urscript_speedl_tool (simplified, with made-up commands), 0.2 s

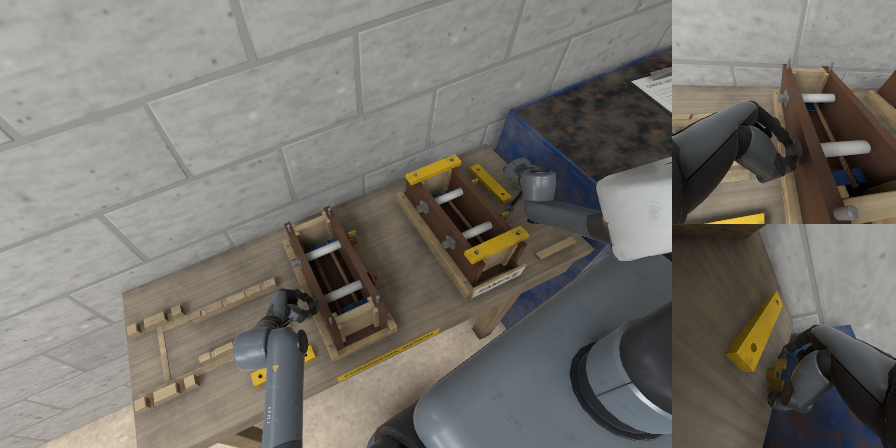R 479 918 757, 49 83 27, -36 -9 93, 31, tips 16 14 123, 26 79 125, 6 43 73, -13 41 65. L -152 846 351, 59 76 26, 54 -13 -83, 6, tips 17 -29 123, 24 -58 125, 6 -45 63, -14 -43 57. Base. Camera 931, -8 82 57, 100 10 0

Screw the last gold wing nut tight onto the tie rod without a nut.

right: speedl(in_tool([0.000, 0.000, 0.000, 0.00, 0.00, 0.00]), a=5)
right: rq_move(216)
right: set_thumb([0.001, 0.024, -0.011])
right: set_index([-0.006, -0.024, -0.008])
right: set_middle([0.000, 0.000, -0.008])
right: set_ring([0.000, 0.003, -0.008])
left: speedl(in_tool([0.000, 0.000, 0.000, 0.00, 0.00, 0.00]), a=5)
left: rq_move(255)
left: set_thumb([0.000, 0.000, 0.000])
left: set_index([0.000, 0.000, 0.000])
left: set_middle([0.000, 0.000, 0.000])
left: set_ring([0.000, 0.000, 0.000])
set_base([0.000, 0.000, 0.00])
